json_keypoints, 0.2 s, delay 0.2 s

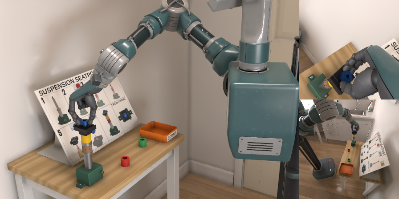R 555 -67 981, 0 -1 -100, 100 -3 0, 20, tips 16 28 124, 24 63 126, 7 64 125, -10 41 59, -21 40 53. Base. Camera 136 979 1469, 18 -92 -36, -98 -18 -3
{"arm": {"points": [554.1, -64.9, 1101.4, 534.4, -66.0, 981.3, 574.6, -67.2, 981.5], "thumb": [16.1, 28.1, 123.8], "index": [23.7, 62.9, 125.6], "middle": [6.6, 63.8, 125.0], "ring": [-9.7, 40.6, 58.9], "little": [-21.2, 39.9, 53.4]}, "base": [0.0, 0.0, 0.000]}

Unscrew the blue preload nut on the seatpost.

{"arm": {"points": [553.2, -66.3, 1099.8, 544.0, -76.0, 979.9, 564.0, -60.2, 979.8], "thumb": [15.9, 41.4, 120.1], "index": [22.5, 55.7, 123.5], "middle": [6.4, 58.7, 123.4], "ring": [-9.7, 42.1, 56.0], "little": [-21.4, 41.4, 50.7]}, "base": [0.1, 0.0, 0.000]}
